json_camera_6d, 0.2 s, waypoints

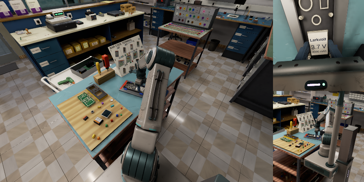R 33 -23 973, 0 71 71, 41 -65 64, 52. Base. Camera 704, 0 -71 -70
{"arm": {"position": [0.033, -0.023, 0.973], "rotation": [-0.914, -0.284, 0.290, 0.406, -0.648, 0.645], "gripper": 0.052}, "base": [0.000, 0.000, 0.000]}

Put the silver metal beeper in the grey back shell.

{"arm": {"position": [0.033, -0.022, 0.973], "rotation": [-0.914, -0.285, 0.290, 0.406, -0.650, 0.642], "gripper": 0.062}, "base": [0.000, 0.000, 0.000]}
